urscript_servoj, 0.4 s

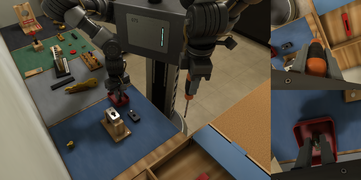R joints 121 -3 -123 126 -45 8 -32, 365 -43 942, 0 0 -100, 91 -42 0, 16. L joints 156 26 -138 98 -75 54 81, 470 302 1250, 0 0 -100, 89 46 0, 29. Torso joints 719. Base. Camera 920 370 1689, -60 -35 -72, -46 89 -4
servoj([2.1172, -0.0488, -2.1449, 2.2017, -0.7910, 0.1328, -0.5646]) # right
rq_move(218) # right
servoj([2.7280, 0.4509, -2.4145, 1.7175, -1.3017, 0.9405, 1.4214]) # left
rq_move(188) # left
set_torso([0.719])
set_base([0.000, 0.000, 0.0000])

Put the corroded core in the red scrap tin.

servoj([2.1169, -0.0481, -2.1458, 2.2016, -0.7914, 0.1327, -0.5654]) # right
rq_move(163) # right
rq_move(255) # left
set_base([0.000, 0.000, 0.0002])
